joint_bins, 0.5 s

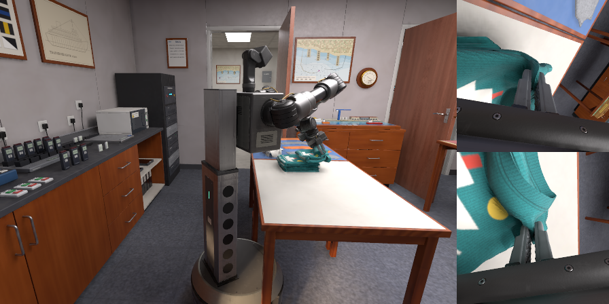R joints 111 -7 -127 104 -68 -15 135, 562 -67 126, 53 -18 -83, 74 -37 55, 8. L joints 102 19 -116 99 -45 -18 -126, 628 74 126, 48 -26 -84, 77 -32 55, 7. Torso joints 694. Base. Camera -594 -1030 509, 44 86 -27, 89 -46 0

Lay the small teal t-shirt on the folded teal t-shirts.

116 130 125 119 134 124 119 10 118 124 125 117 133 130 121 11 128 128 128 128
